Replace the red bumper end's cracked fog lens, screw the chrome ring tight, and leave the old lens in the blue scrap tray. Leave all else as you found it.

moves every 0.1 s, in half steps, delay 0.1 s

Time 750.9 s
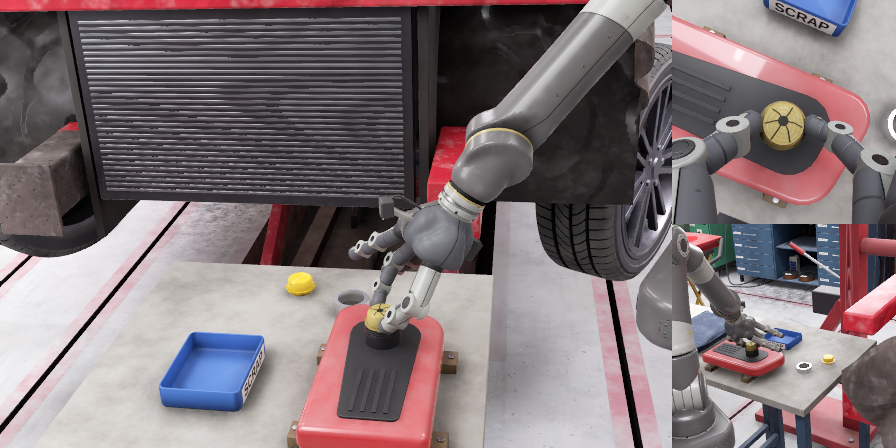C526 R509663520444583496485495599036t500468675i530620661m500528677r470619662e620539532

R500478500t500522493i500493505m500467487r500493505
R488468501i500496502r500495504
R468462503r500495503e501500494
R439472503502502502500e473508477
R412488500e440518468
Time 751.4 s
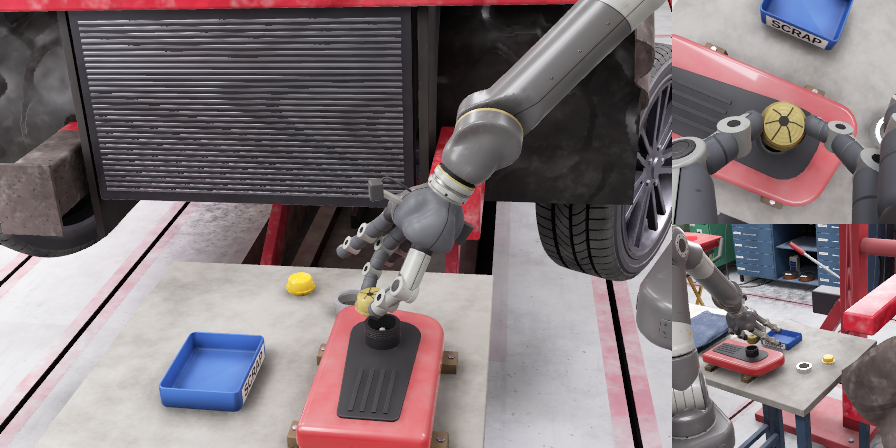C526 R504656521443582496485495599035t500469675i530604673m500528677r470607671e622539532

R396506504502504502500t500521493i500505497m500468487r500503498e417528467
R393518505502504502500e412536470
R395524504503504503500
R396526504
R395530504501502504500
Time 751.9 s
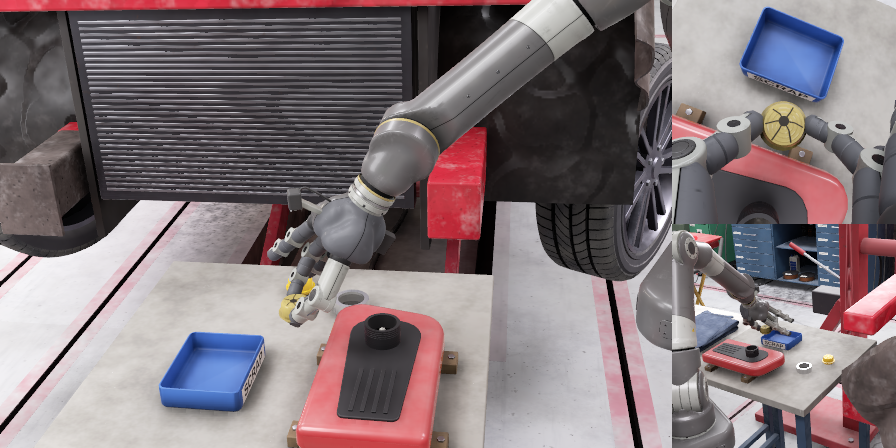C526 R475659522443582500488492599035t500469675i530608671m500528677r470604673e600547523

R396532504501502506500
R400536503503502505500
R409538503503504503500
R429538503
R458530503
